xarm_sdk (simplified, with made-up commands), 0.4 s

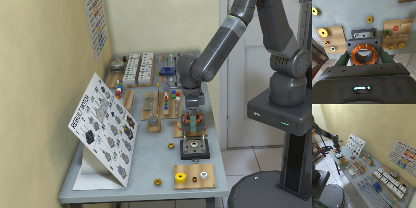R 516 -135 132, 0 0 -100, -73 -69 0, 86. Base. Camera 1355 616 826, -58 -66 -47, -71 70 -9
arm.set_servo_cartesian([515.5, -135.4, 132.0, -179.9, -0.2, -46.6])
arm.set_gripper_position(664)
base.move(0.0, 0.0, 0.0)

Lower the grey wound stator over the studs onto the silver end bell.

arm.set_servo_cartesian([513.7, -135.0, 126.9, -179.9, -0.2, -46.6])
arm.set_gripper_position(576)
base.move(-0.2, -0.1, 0.0)
